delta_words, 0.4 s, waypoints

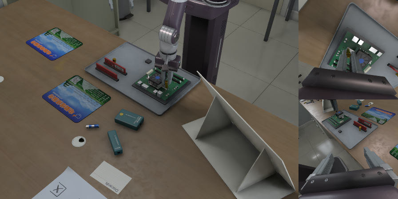R -138 845 1553, 21 59 -78, -96 -2 -27, 94. L 74 924 1076, 0 100 -1, -94 0 34, 14. Base. Camera 1002, 0 69 72, 100 0 0

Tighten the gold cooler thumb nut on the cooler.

R right 0 tipaway 0 L right 0 tipaway 0 open 15 B500500500
